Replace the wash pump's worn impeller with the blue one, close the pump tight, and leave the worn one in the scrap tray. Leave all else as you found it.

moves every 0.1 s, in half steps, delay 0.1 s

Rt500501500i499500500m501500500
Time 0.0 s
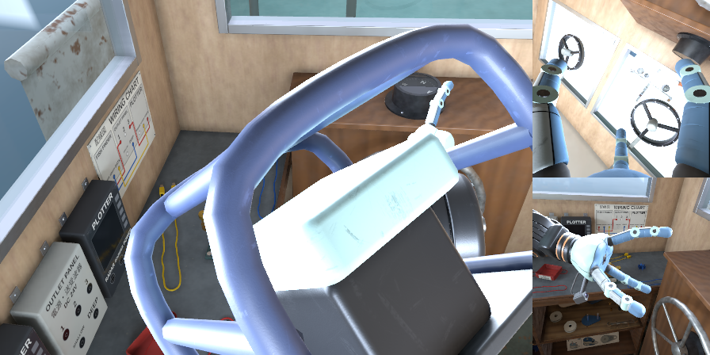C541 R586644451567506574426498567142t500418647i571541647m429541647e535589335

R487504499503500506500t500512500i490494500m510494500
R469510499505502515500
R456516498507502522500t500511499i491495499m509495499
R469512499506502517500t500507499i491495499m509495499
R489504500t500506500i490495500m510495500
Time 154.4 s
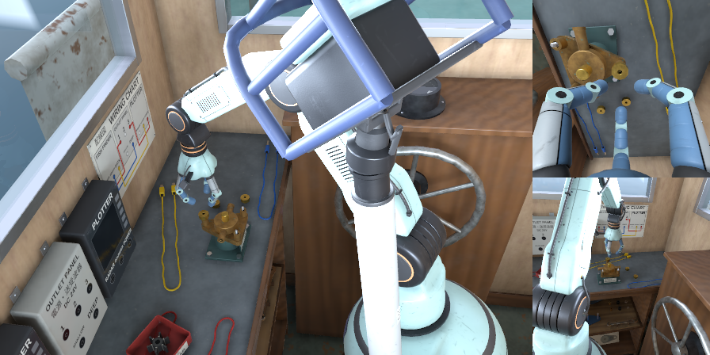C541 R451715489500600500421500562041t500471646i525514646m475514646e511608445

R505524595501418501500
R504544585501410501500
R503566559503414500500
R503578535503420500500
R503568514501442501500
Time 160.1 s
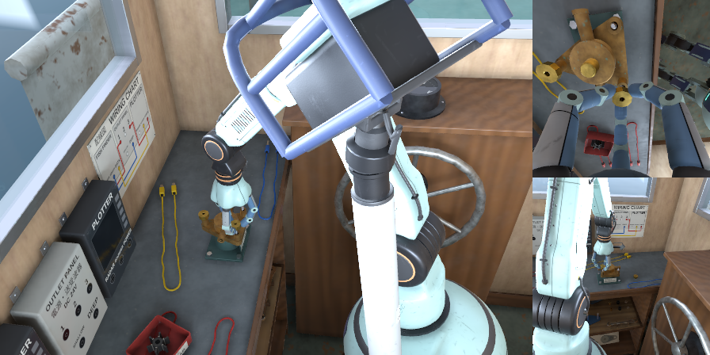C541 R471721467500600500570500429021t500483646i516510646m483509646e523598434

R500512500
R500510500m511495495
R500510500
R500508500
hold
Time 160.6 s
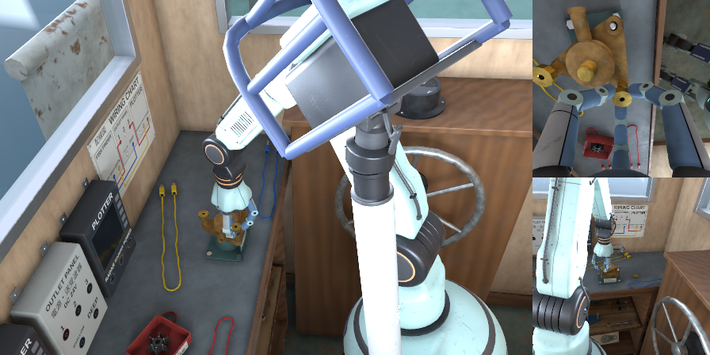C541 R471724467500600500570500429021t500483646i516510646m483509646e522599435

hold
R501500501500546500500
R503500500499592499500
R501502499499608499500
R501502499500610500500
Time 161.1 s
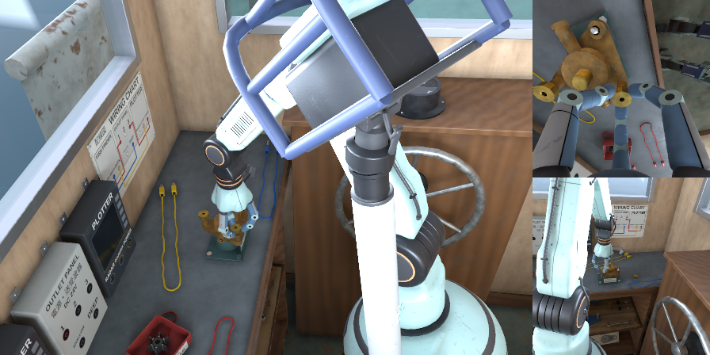C541 R471724467500600500543500410021t500483646i516510646m483509646e522599435

R501500499500612500500
R501500499499610499500
R501500499499612499500
R501502499499612499500
R500502497499610499500
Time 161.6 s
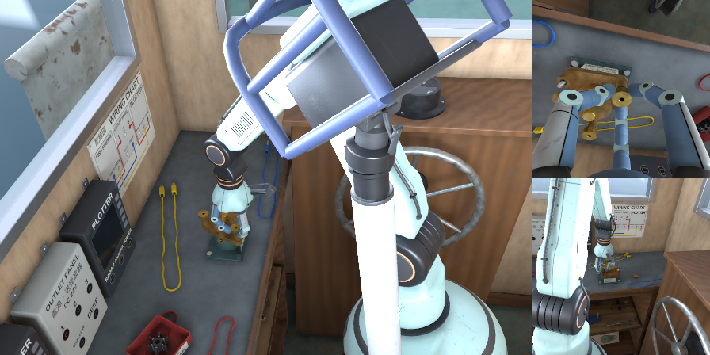C541 R472724467500600500444500417021t500483646i516509646m483509646e522599435

R499500499500612497500
R499500499500612497500
R499500499500612500500
R499502499500612500500
R499502499500612500500
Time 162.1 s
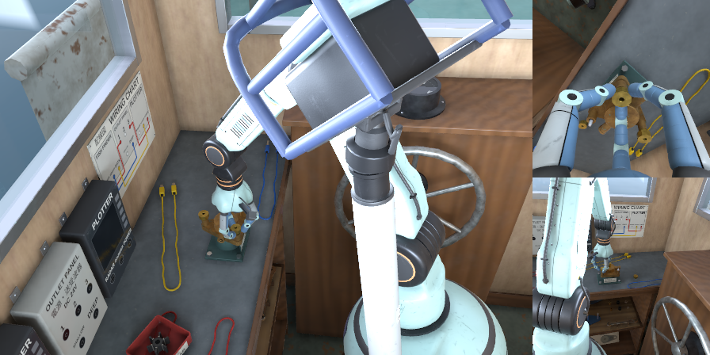C541 R472724467500600500400500505021t500483646i516509646m483509646e522599435

R499500499499610499500
R497500500499612499500
R497502500500612500500
R497500500500612500500
R497500500500612500500
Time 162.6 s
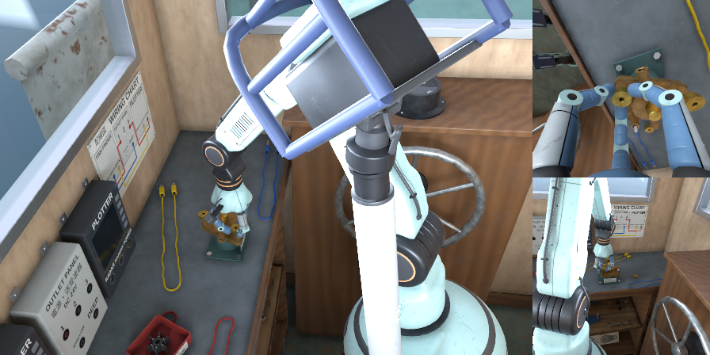C541 R471724466500600500454500589021t500483646i516509646m483509646e522599435

R499502501500610500500
R499500501499610499500
R499500501499610499500i490497496m511493495
R499502501500612500500
R499502501500612500500
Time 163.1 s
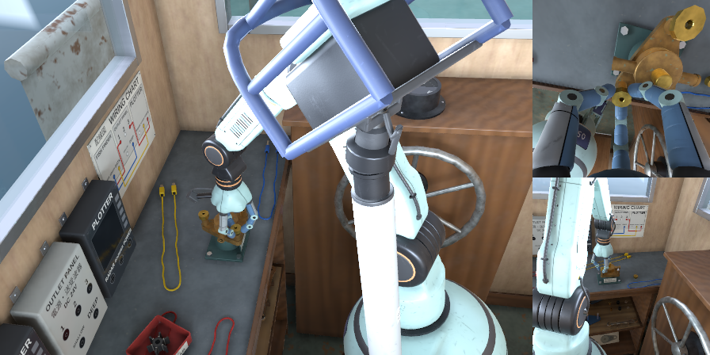C541 R471724467500600500553500584021t500483646i516509646m483509646e521599435

R500500503499612499500
R500500503499612499500
R501502501501610499500
R501502501501602499500
R500500500500564500500
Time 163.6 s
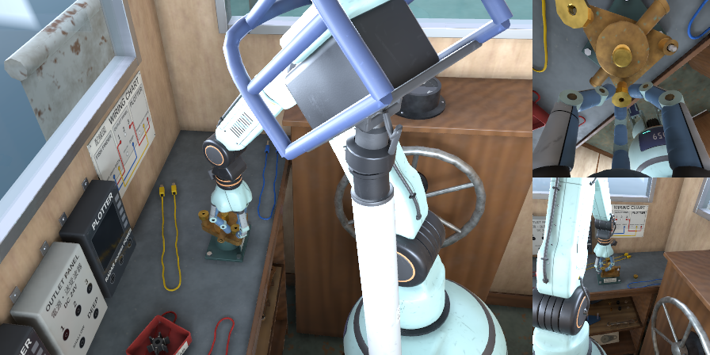C541 R471725467500600500600500496021t500483646i515510646m483509647e521599435

R500500500500526500500
hold
hold
R500502500500498500500t499505498i493496497m509496496
R500502500500490500500t500502499i498499499m503499499
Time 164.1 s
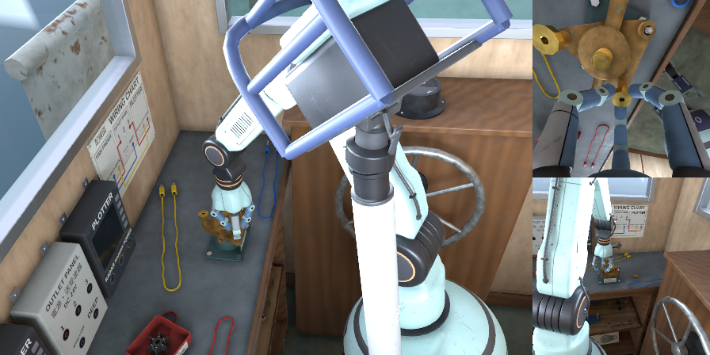C541 R471725467500600500594500467021t500483646i516510646m483509647e521599435

R500500500500452500500t500499500i501501500m499501500
R500500500500412500500t500497500i503502500m497502500
R500500500500392500500t500495500i505502500m496503500
R500500500500390500500t500494500m496503500
R500500500499388501500t500495500m498502500
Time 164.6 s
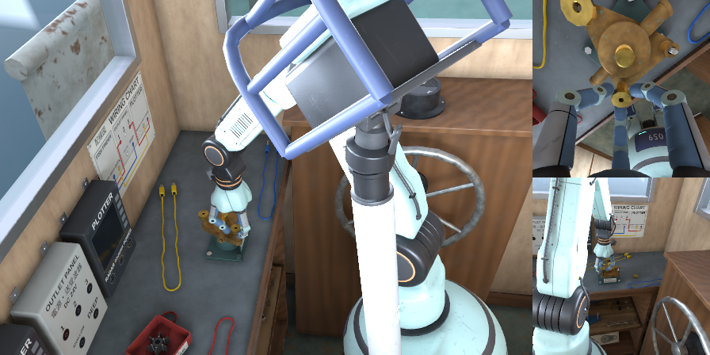C541 R471725467500600500598500521028t500479646i518512646m480510647e521599435

R500500500499388501500i502500501
R500500500501388501500
R500500500501388501500
R500500500499388501500i504499501
R500500500499390501500
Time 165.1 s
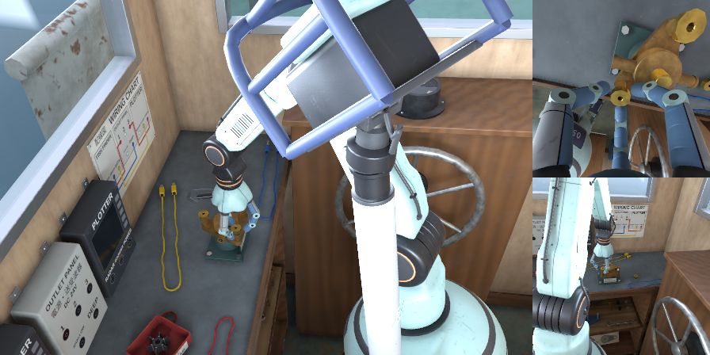C541 R471724467500600501530499595034t500474646i520513646m478512647e522599435

R500500500501390501500i501500500
R500500500501388501500
R500498500500390500500
R500498500500388500500
R500500500500388500500
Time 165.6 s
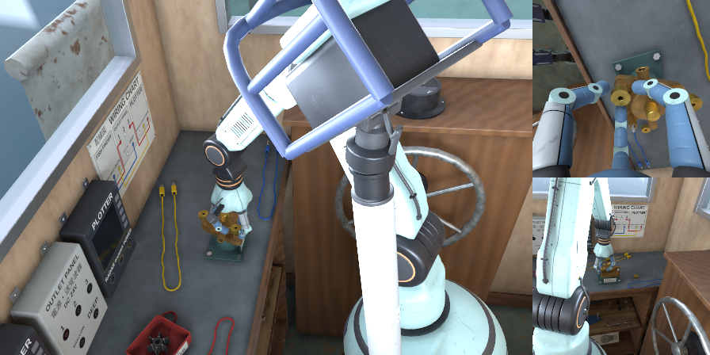C541 R471724467500600500434500575035t500474646i522512647m478512647e522599435

R500500500500388500500
R500500500501390501500
R500500500501390501500
R500500500500388500500
R499500499500388500500m500502500
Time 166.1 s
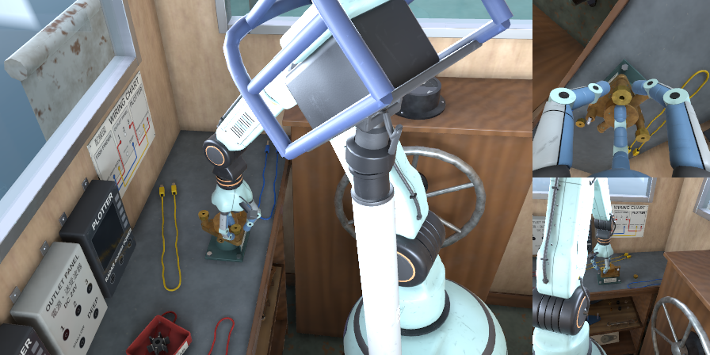C541 R471724467500600501402500481034t500474646i522512647m478511647e522599435

R500500500500388500500m500501500
R501498499500388500500
R500498500499388501500
R500500500500390503500i499500499m501499499
R500500500501388501500t500503499i494497498m505497498
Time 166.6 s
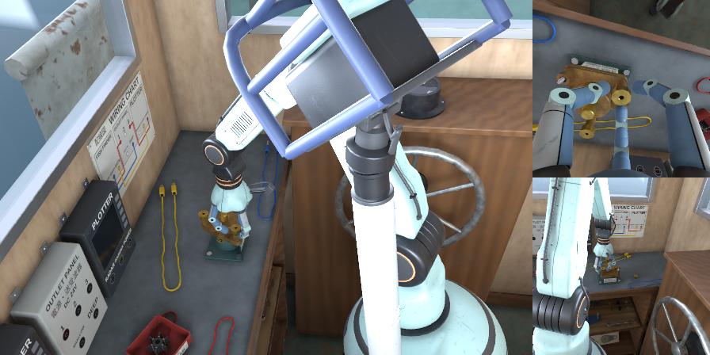C541 R471724467500600500467500406035t500474646i522512647m478513647e522599435

R500500500501390501500t500499500i499500500m500499500
R500500500500390500500t500502499i496498499m503498499
R500500500500396500500t500503501i498499501m502499501
R500498500501436501500t500508501i497498501
Rt500503501i497499501m502499501
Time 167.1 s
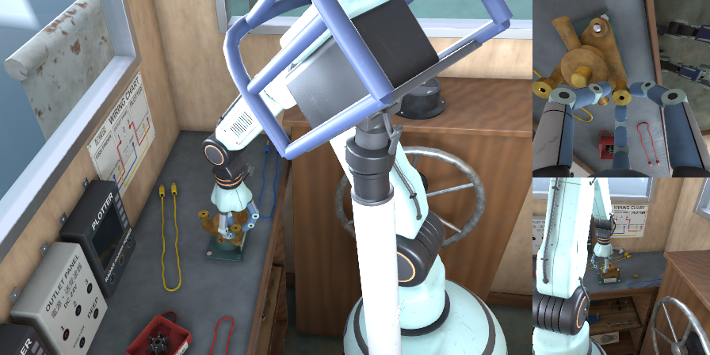C541 R471724467500600500563500422028t500476646i518510646m481511646e522599435

R501500499500500500500t500505500i497498500m504498500
R500502500499510499500t500502499i497498499m503499499
R500502500499548499500t500506497i493496496m506497497
R500500500500588500500t500506497i492496496m506496497
R500500500500608500500m506495497
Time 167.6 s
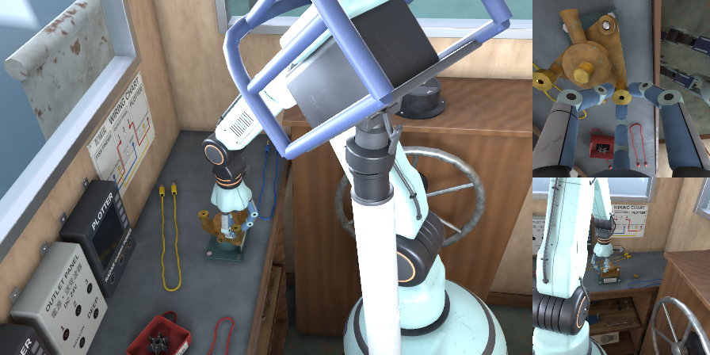C541 R471724467500600500559500419022t500481647i517509647m484510646e522599435

R500500500500610500500t500506497i491497496m506494496
R500500500499610499500t500507497i490496495m507494496
R499500499499610499500t500508497i489496495m508493496
R499500499500610497500
R500498500501610499500
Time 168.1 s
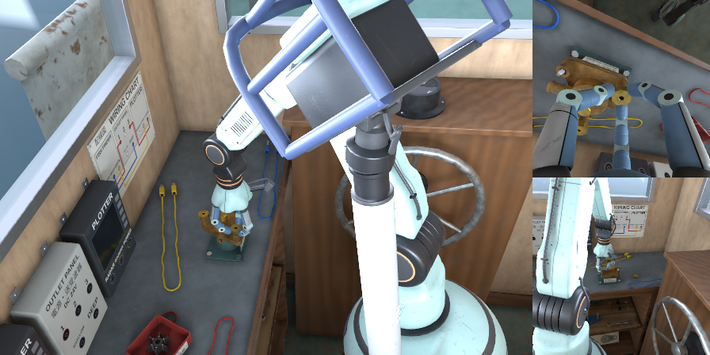C541 R471724467500600500462500408021t500481646i516508646m484510646e522599435

R500500500500612500500
R500500500500612500500
R499500501499612499500
R499500501499612499500
R499500501500610500500
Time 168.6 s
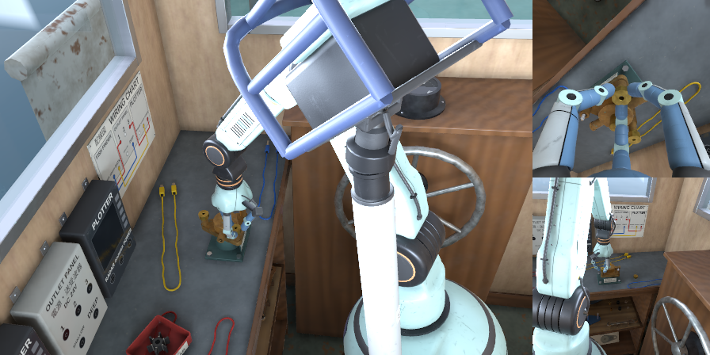C541 R471724467500600500401500486021t500482646i516508646m484510646e522599435

R499500501500610500500
R500500500500610500500
R500500500499610499500t500508496i488497495
R499500501499610499500
R499500501500610500500
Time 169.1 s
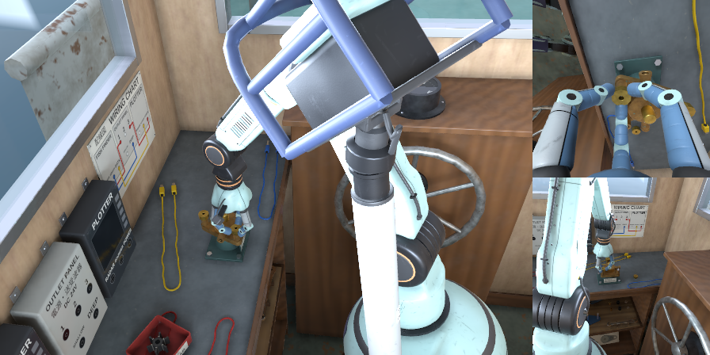C541 R471724467500600500438500578021t500482646i516508646m484510646e522599435

R500500500500612500500
R501500501500610500500
R501500501499612499500
R500498500499610499500
R500500500500612500500
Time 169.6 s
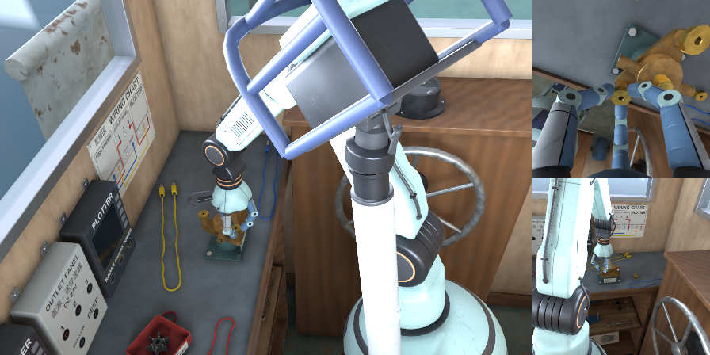C541 R471724467500600500535500594021t500481646i516508646m483509646e522599435

R501500499501612499500
R501498499499610499500i490497495m509493495
R500500500499612499500
R500500500500610500500
R501498499500602500500
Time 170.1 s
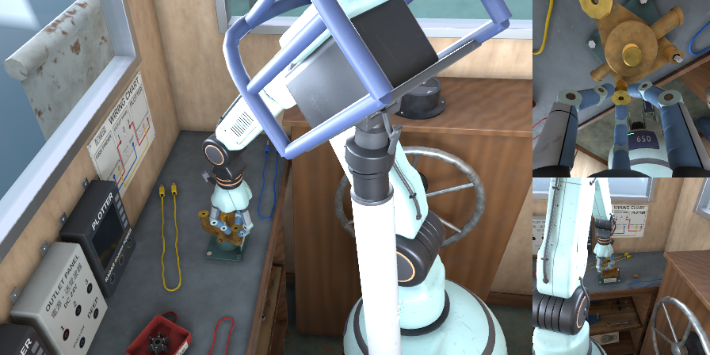C541 R471724467500600500599500517021t500481646i516509646m483509646e522599435

R501498499500564500500
R500500500500526500500
hold
hold
R500498500500498500500t500506498i492497497m506494497
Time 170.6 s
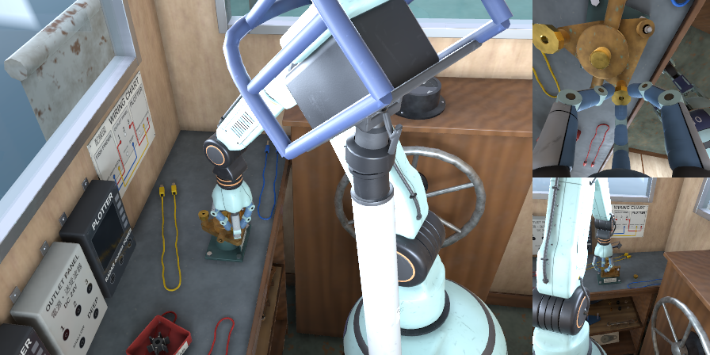C541 R471724467499600500594501467021t500481646i516509646m484509646e522599435

R500498500500490500500t500502499i497499499m502498499
R499500499500452500500t500499500i501501500m499501500
R499500499500412500500t500497500i503502500m498502500
R501500499500392500500t500496500i504501500m497503500
R500500500501388501500
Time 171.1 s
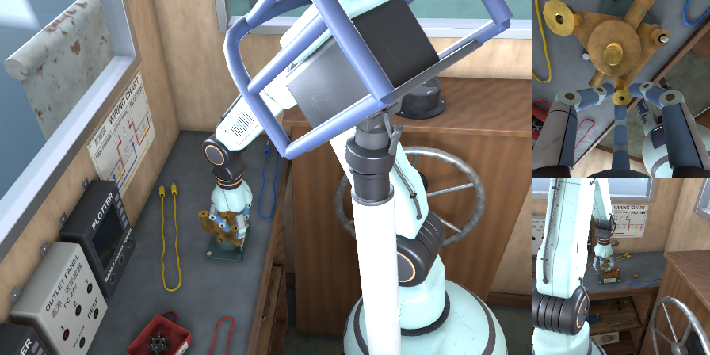C541 R471724467500600500600500501025t500480646i517511646m481509646e522599435

R500500500501388501500
R500500500500390500500t500498500i502501500m498501500
R500500500500390500500
R500500500499390501500i502501500
R500500500500390503500t500499500i501501500
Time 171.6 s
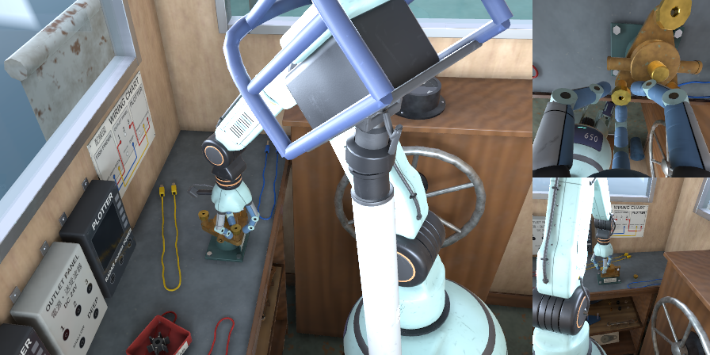C541 R471724467500600500549500587032t500476646i521512646m479512646e522599435

R500500500501388501500
R500500500500388500500
R500500500500388500500
R500500500500388500500
R500500500501388501500
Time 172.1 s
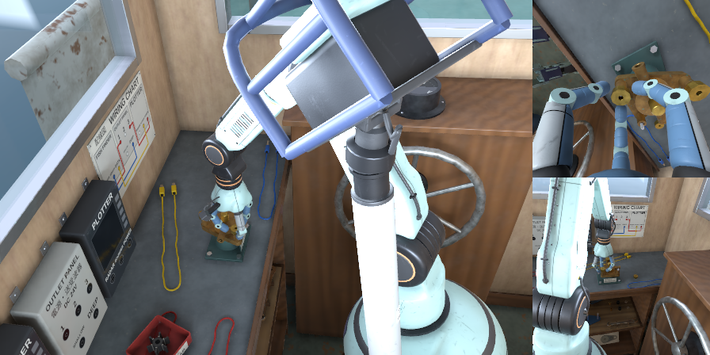C541 R471724467500600500451500587034t500475646i522512646m478512646e522599435

R500500500500390503500
R500500500500390500500
R500500500500390500500
R500500500500388500500
R500500500501390501500
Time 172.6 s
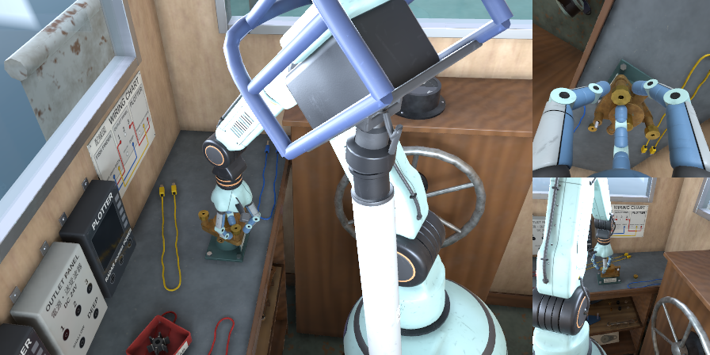C541 R471724467500600500400500501034t500475646i522512646m478512646e522599435

R500500500501390501500m500501500
R500500500500388500500
R500500500500390500500
R500500500500388500500
R500500500501388501500
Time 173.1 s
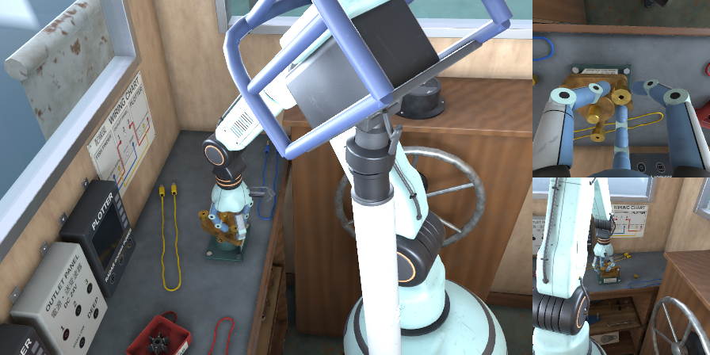C541 R471724467500600500448500415034t500475646i522512646m478513646e522599435

R500500500501388501500t500504499i495497498m505497498
R500500500500388500500t500499500i500500501m500499500
R500500500500390500500t500503499i496498499m504498499
R500500500499398501500t500503501i498499501m502499501
R500500500499438501500i496498501
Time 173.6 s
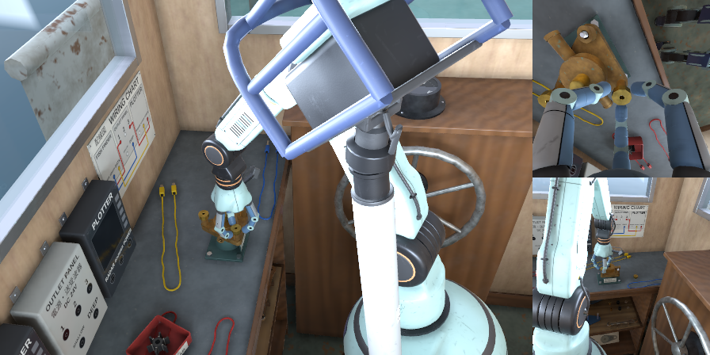C541 R471724467500600500548500412031t500476646i520511646m480511646e522599435

Rt500503501i497498501m502498501
Rt500505500i496498500m503498500
R500500500500510500500t500502499i497498498m502499499
R500500500500548500500t500504498i493496496m506497497
R500500500501588499500t500507496i489494494m510494495
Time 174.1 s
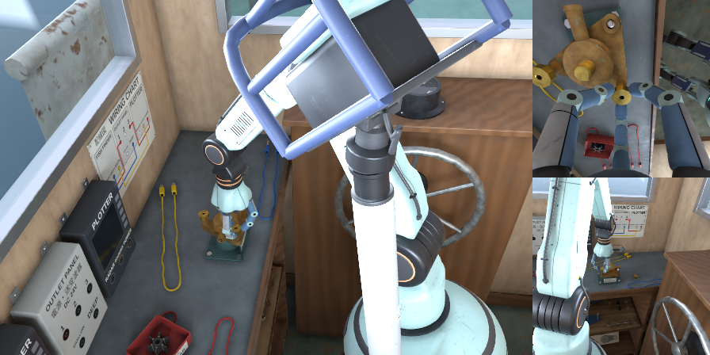C541 R471724467500600500568500427023t500481647i517510647m483510647e522599435

R500500500501606499500t500508496i488494494
R500500500500610500500i489495495
R500498500500610500500t500507497
R500498500499612499500i488495495
R500500500499612499500
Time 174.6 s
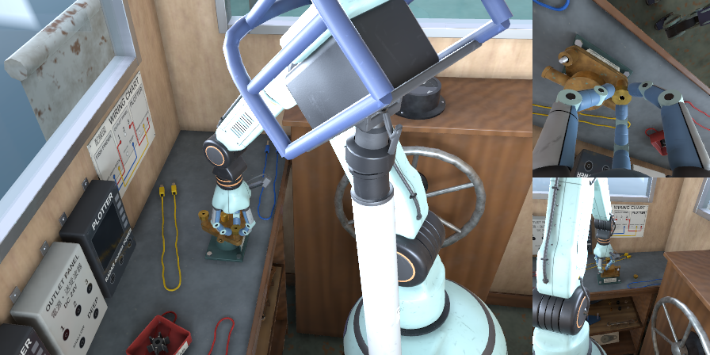C541 R471724467500600500482500402021t500482646i517509646m484510646e522599435

R500500500499612499500
R500498500500610500500
R500498500500610500500
R500500500499612499500
R500500500499612499500
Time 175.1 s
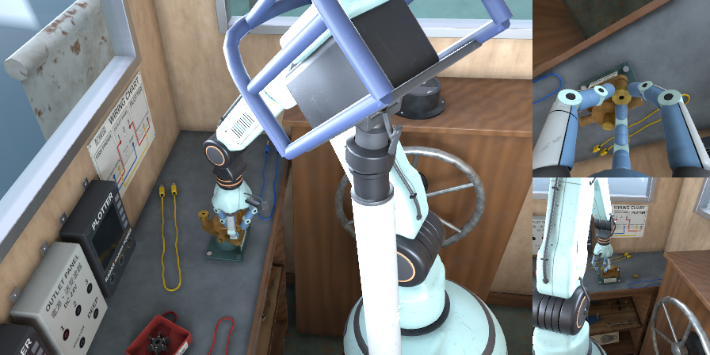C541 R471724467499600500406500466021t500482646i516509647m484509646e522599435

R500498500499612499500
R499498499500610500500
R499500499501610499500
R500500500499610499500
R500498500499610499500
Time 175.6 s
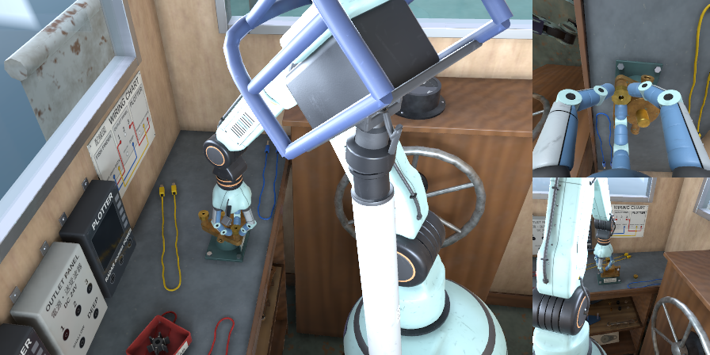C541 R471724467500600501423500564021t500481646i516509646m484509646e522599435

R500498500499612499500
R500500500500612500500
R500500500500610500500
R500498500500610500500
R499498501499612499500
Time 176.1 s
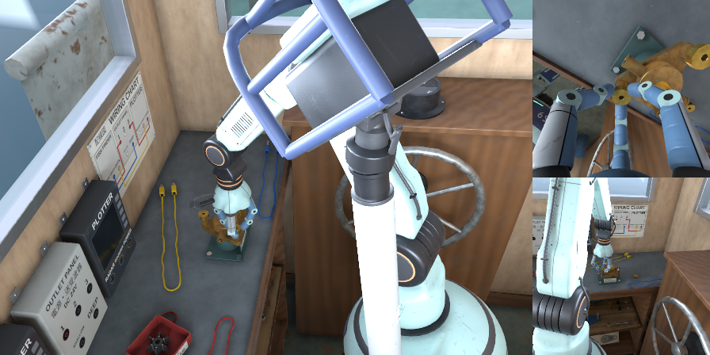C541 R471724467500600500515500599021t500481646i516509647m484509646e522599435

R499500501499610499500
R500500500500610500500
R500498500501610499500
R500498500500612497500
R500500500499610499500
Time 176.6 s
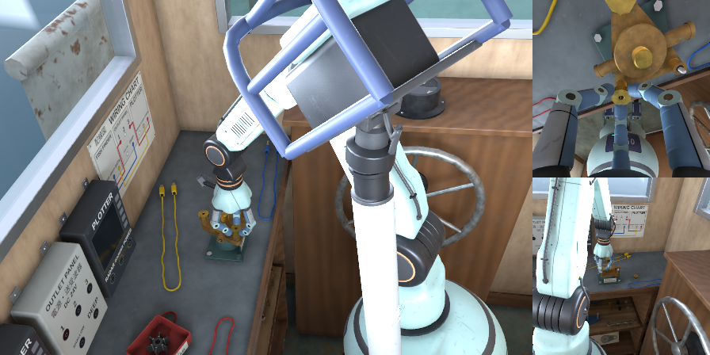C541 R471724467500600500593500536021t500481646i516509646m483509646e522599435

R500500500500604500500
R500498500500566500500
R500498500500524500500
Rt500506497i491497495m507496496
Rt500504498i492498496m506496497
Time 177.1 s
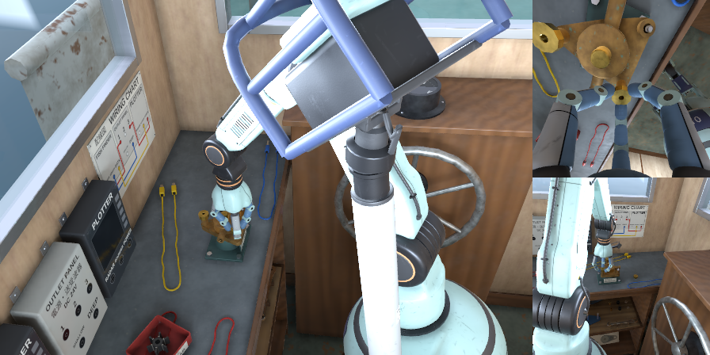C541 R471724467500600500595500468021t500481646i516509647m484509646e522599435

Rt500503499i494498498m504497498
Rt500501500i498499500m502499500
R500500500500492500500t500499500i501500500m499501500
R500500500500456500500t500497500i502501500m498502500
R500500500500418500500t500495500i504502500m496502500
R500500500501400501500t500496500
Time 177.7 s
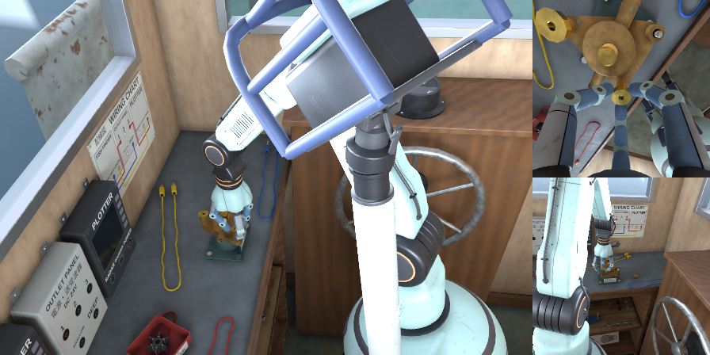C541 R471724467500600500599500490026t500479646i518510647m481510646e522599435

R500500500501396501500m498501500
R500500500500396500500t500499500i502501500m499501500
R500500500499398501500t500499500m499501500
R500500500499396501500
R500500500501396501500
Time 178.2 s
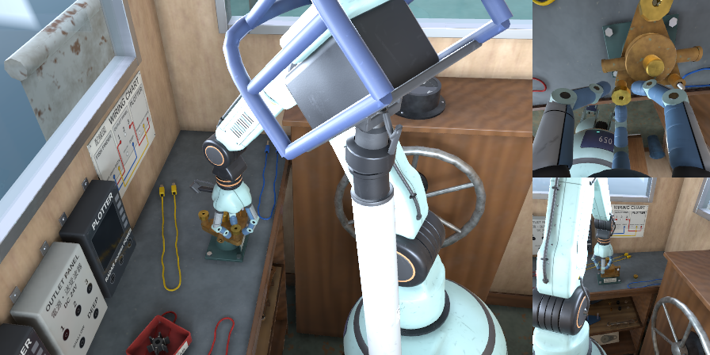C541 R471724467500600500565500576033t500475646i521512647m479512647e522599435

R500500500501396501500
R500500500500396500500i501501500
R500500500500396500500
R500500500500394500500
R500500500500396500500
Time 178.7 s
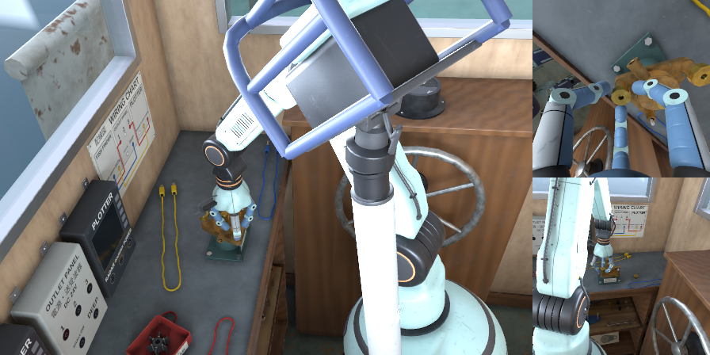C541 R471724467500600500473500596034t500475646i522513647m478512647e522599435

R500500500500398500500
R500502500499398501500
R500502500499396501500
R500500500501396501500
R500500500501396501500
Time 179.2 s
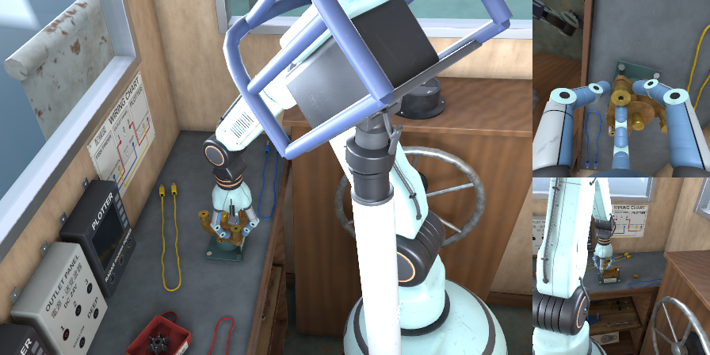C541 R471724467500600500405500532035t500475646i522513647m478512647e521599435

R500500500500396500500
R500500500500396500500
R500500500501396501500
R500500500501398501500
R500500500500396500500
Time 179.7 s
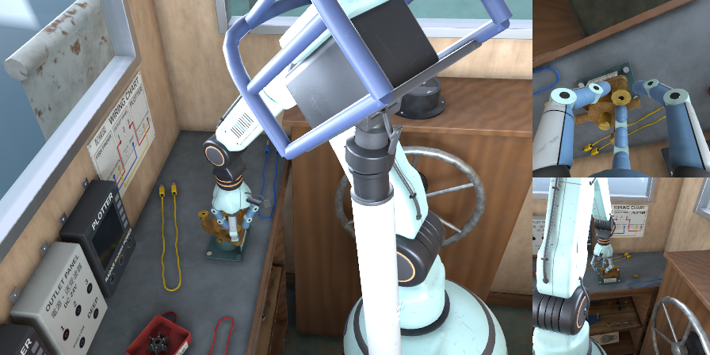C541 R471724467500600500421500439034t500475646i522513647m478512646e522599435

R500500500500404500500t500504500i495497499m504498500
R500500500500442500500
R500500500t500504500i495497500m504498500
Rt500504500i496498500m504498500
R500500500500502500500t500504500i496498500m504498500
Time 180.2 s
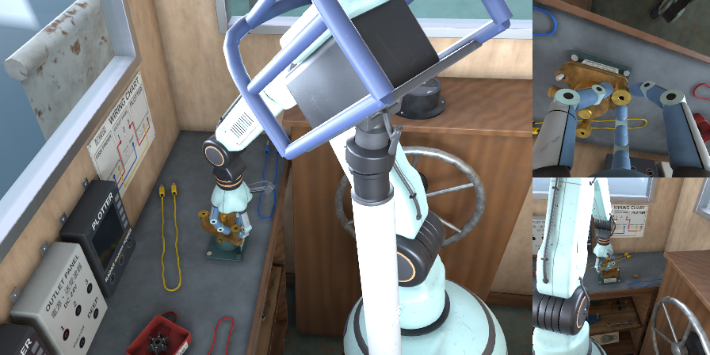C541 R471724467500600500464500407025t500479646i518510647m482510646e521599435

Rt500504498i494497497m506497497
Rt500513493i482490489m517490489
Rt500522487i472484480m528484480
Rt500524486i470483477m530483478
R500498500500508500500i471483478m529484479
